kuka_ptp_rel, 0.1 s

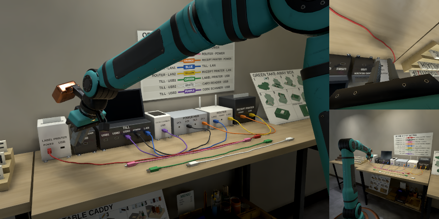R joints -31 9 101 9 36 -15, 738 427 90, 44 37 -82, -65 76 0, 19. Camera -97 413 330, 93 -32 -19, -34 -94 -5

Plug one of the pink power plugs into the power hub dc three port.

PTP_REL {A1 1.43, A2 -0.46, A3 0.67, A4 3.99, A5 1.67, A6 -7.50}
